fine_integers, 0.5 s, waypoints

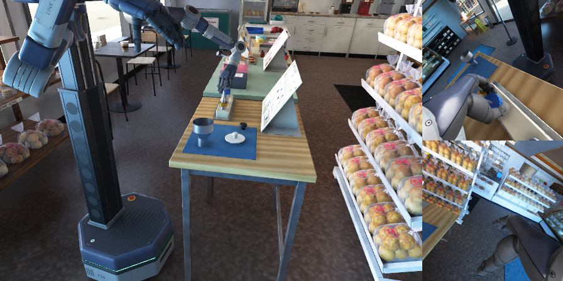R 491 -359 1323, 17 21 -96, 98 8 19, 96, tips 15 -12 123, 21 106 124, 4 106 125, -13 107 122, -28 104 102. L 415 460 939, -2 -1 -100, 17 99 -1, 34, tips 28 -24 124, 24 -71 125, 6 -77 126, -10 -42 56, -22 -42 51. Base. Camera 849 -999 1460, -28 83 -48, 94 34 2
49073,-35908,132301,-20816,-22910,-4267,9600,1495,-1207,12305,2111,10566,12424,395,10633,12532,-1254,10669,12162,-2815,10436,10223,41482,46049,93921,-2663,-31087,155,3447,2804,-2446,12351,2357,-7086,12492,556,-7700,12553,-1039,-4248,5607,-2213,-4168,5111,0,0,0

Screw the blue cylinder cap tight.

49202,-35898,132253,-20815,-22908,-4267,9600,1492,-1200,12307,2112,10562,12425,393,10631,12533,-1256,10666,12164,-2816,10434,10224,42441,46040,94048,-5629,-30887,-9,1674,1439,-3991,11886,2237,-6299,12307,619,-6325,12154,-963,-4196,5643,-2153,-4181,5153,26,-2,-7
